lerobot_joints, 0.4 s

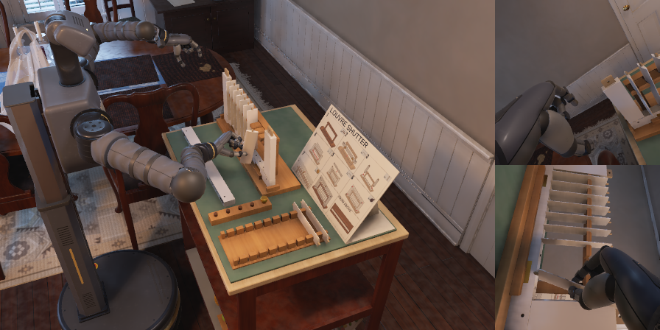R joints 85 57 -117 128 -24 -57 51, 556 -174 164, 85 -27 -46, 43 85 30, 0, tips 15 38 124, 16 54 125, 6 46 63, -10 42 56, -22 42 51. L joints 91 74 -72 131 53 -76 62, 518 285 326, 35 2 -94, -94 -5 -35, 43, tips 15 -7 124, 15 -86 125, 6 -43 74, -10 -40 66, -22 -39 59. Torso joints 733. Base. Camera 47 -1435 1191, 30 72 -63, 92 -39 -1
{"right_j1.pos": 85.2, "right_j2.pos": 56.5, "right_j3.pos": -116.7, "right_j4.pos": 127.9, "right_j5.pos": -23.6, "right_j6.pos": -57.0, "right_j7.pos": 51.2, "right_grip.pos": 0, "right_thumb_x.pos": 15.1, "right_thumb_y.pos": 37.8, "right_thumb_z.pos": 123.6, "right_index_x.pos": 16.3, "right_index_y.pos": 54.2, "right_index_z.pos": 125.2, "right_middle_x.pos": 6.3, "right_middle_y.pos": 45.6, "right_middle_z.pos": 63.1, "right_ring_x.pos": -9.8, "right_ring_y.pos": 42.3, "right_ring_z.pos": 56.0, "right_little_x.pos": -22.0, "right_little_y.pos": 42.1, "right_little_z.pos": 50.7, "left_j1.pos": 91.0, "left_j2.pos": 73.8, "left_j3.pos": -71.6, "left_j4.pos": 131.0, "left_j5.pos": 53.1, "left_j6.pos": -75.6, "left_j7.pos": 62.1, "left_grip.pos": 45, "left_thumb_x.pos": 15.1, "left_thumb_y.pos": -7.1, "left_thumb_z.pos": 124.4, "left_index_x.pos": 15.1, "left_index_y.pos": -86.4, "left_index_z.pos": 125.5, "left_middle_x.pos": 6.0, "left_middle_y.pos": -43.4, "left_middle_z.pos": 74.2, "left_ring_x.pos": -9.9, "left_ring_y.pos": -39.9, "left_ring_z.pos": 65.8, "left_little_x.pos": -21.7, "left_little_y.pos": -39.4, "left_little_z.pos": 59.4, "t1.pos": 732.8, "forward.pos": 0.0, "left.pos": 0.0, "turn_left.pos": 0.0}

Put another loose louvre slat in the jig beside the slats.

{"right_j1.pos": 82.1, "right_j2.pos": 52.6, "right_j3.pos": -118.3, "right_j4.pos": 123.0, "right_j5.pos": -39.6, "right_j6.pos": -54.1, "right_j7.pos": 47.7, "right_grip.pos": 0, "right_thumb_x.pos": 16.2, "right_thumb_y.pos": 50.7, "right_thumb_z.pos": 119.0, "right_index_x.pos": 18.1, "right_index_y.pos": 41.6, "right_index_z.pos": 120.0, "right_middle_x.pos": 6.3, "right_middle_y.pos": 45.6, "right_middle_z.pos": 63.0, "right_ring_x.pos": -9.9, "right_ring_y.pos": 42.0, "right_ring_z.pos": 56.0, "right_little_x.pos": -21.4, "right_little_y.pos": 41.3, "right_little_z.pos": 51.4, "left_j1.pos": 91.0, "left_j2.pos": 73.8, "left_j3.pos": -71.6, "left_j4.pos": 131.0, "left_j5.pos": 53.1, "left_j6.pos": -75.6, "left_j7.pos": 62.2, "left_grip.pos": 45, "left_thumb_x.pos": 15.1, "left_thumb_y.pos": -7.2, "left_thumb_z.pos": 124.4, "left_index_x.pos": 14.6, "left_index_y.pos": -86.2, "left_index_z.pos": 125.5, "left_middle_x.pos": 6.0, "left_middle_y.pos": -43.5, "left_middle_z.pos": 73.8, "left_ring_x.pos": -9.9, "left_ring_y.pos": -39.9, "left_ring_z.pos": 65.9, "left_little_x.pos": -21.5, "left_little_y.pos": -39.4, "left_little_z.pos": 59.4, "t1.pos": 732.7, "forward.pos": 0.0, "left.pos": 0.0, "turn_left.pos": 0.0}
